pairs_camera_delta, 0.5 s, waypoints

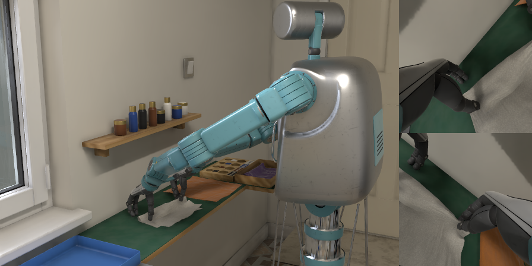R -78 250 1890, 0 98 21, -78 -13 61, 0, tips 15 39 125, 22 52 126, 4 51 126. L -207 296 1764, 1 98 21, 79 12 -61, 59, tips 15 -10 125, 21 -84 125, 4 -84 125. Base. Camera 678, -1 -98 -21

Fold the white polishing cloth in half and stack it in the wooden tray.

R: thumb thumb_x=+1 thumb_y=+13 thumb_z=-4 index index_x=-1 index_y=-10 index_z=-4 middle middle_x=+1 middle_y=-4 middle_z=-2 | L: position x=+0 y=+2 z=+1 thumb thumb_x=+1 thumb_y=+0 thumb_z=-1 index index_x=+0 index_y=+0 index_z=+0 middle middle_x=+0 middle_y=+0 middle_z=+1 | base forward=+0 left=+0 turn_left=+0.0
